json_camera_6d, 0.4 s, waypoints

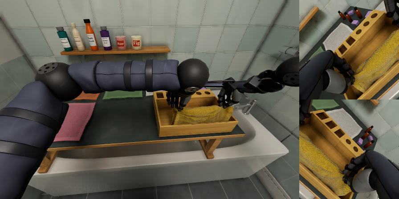R 311 23 468, 0 78 63, -28 -61 75, 0, tips 18 44 123, 25 58 126, 4 57 125, -12 51 122, -28 53 109. L 121 34 457, -1 78 63, -13 62 -77, 0, tips 16 -43 122, 21 -59 125, 4 -59 124, -12 -54 121, -28 -56 109. Base. Head -3 39. Camera 465, 0 -78 -63
{"right": {"position": [0.311, 0.023, 0.468], "rotation": [-0.960, 0.173, -0.218, -0.279, -0.606, 0.745], "gripper": 0.000, "thumb": [0.018, 0.044, 0.123], "index": [0.025, 0.058, 0.126], "middle": [0.004, 0.057, 0.125], "ring": [-0.012, 0.051, 0.122], "little": [-0.028, 0.053, 0.109]}, "left": {"position": [0.121, 0.034, 0.457], "rotation": [0.991, 0.088, -0.099, -0.133, 0.620, -0.774], "gripper": 0.000, "thumb": [0.016, -0.043, 0.122], "index": [0.021, -0.059, 0.125], "middle": [0.004, -0.059, 0.124], "ring": [-0.012, -0.054, 0.121], "little": [-0.028, -0.056, 0.109]}, "base": [0.000, 0.000, 0.000], "head": [-0.051, 0.679]}

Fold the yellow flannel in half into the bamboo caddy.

{"right": {"position": [0.310, 0.026, 0.491], "rotation": [-0.960, 0.173, -0.219, -0.279, -0.596, 0.753], "gripper": 0.000, "thumb": [0.019, 0.069, 0.109], "index": [0.020, 0.039, 0.118], "middle": [0.005, 0.048, 0.121], "ring": [-0.012, 0.051, 0.122], "little": [-0.028, 0.054, 0.109]}, "left": {"position": [0.120, 0.037, 0.479], "rotation": [0.991, 0.089, -0.098, -0.132, 0.626, -0.768], "gripper": 0.000, "thumb": [0.019, -0.068, 0.109], "index": [0.020, -0.041, 0.118], "middle": [0.004, -0.053, 0.122], "ring": [-0.012, -0.054, 0.121], "little": [-0.028, -0.056, 0.109]}, "base": [0.000, 0.000, 0.000], "head": [-0.049, 0.679]}
